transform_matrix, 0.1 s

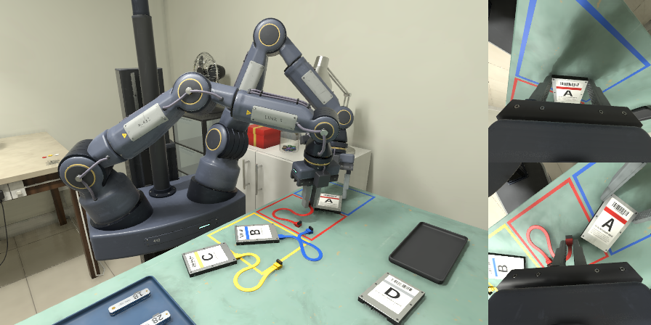R 359 295 887, -18 4 -98, 24 97 0, 13. L 320 415 867, 22 -27 -94, 77 64 0, 69. Camera 882 -207 1262, -81 47 -35, 50 86 -1
right matrix: -0.956 0.236 -0.175 0.359 0.232 0.972 0.040 0.295 0.180 -0.003 -0.984 0.887; gripper: 0.013
left matrix: -0.604 0.766 0.220 0.320 0.718 0.643 -0.267 0.415 -0.346 -0.003 -0.938 0.867; gripper: 0.069

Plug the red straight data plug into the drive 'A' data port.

right matrix: -0.912 0.377 -0.161 0.371 0.372 0.926 0.059 0.295 0.172 -0.006 -0.985 0.886; gripper: 0.000
left matrix: -0.604 0.766 0.221 0.320 0.717 0.643 -0.269 0.415 -0.348 -0.004 -0.938 0.867; gripper: 0.059
